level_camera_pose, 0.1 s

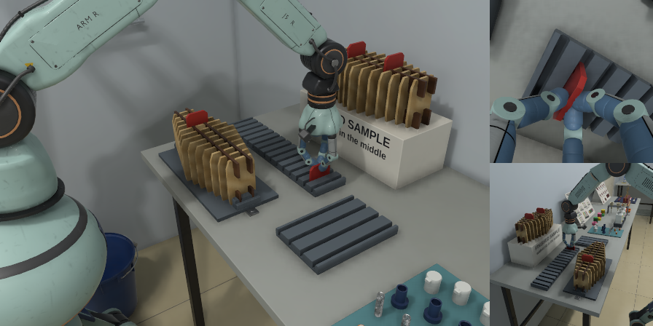R 144 526 858, 0 100 0, -51 0 86, 1, tips 0 -11 147, 6 5 145, -5 5 145. Base. Camera 579, -3 52 86, 100 5 0
R536631464500600500449500586001t500500500i500500500m500500500 B500500500

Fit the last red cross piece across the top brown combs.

R536628465500600500449500586016t500523486i481485484m521484482
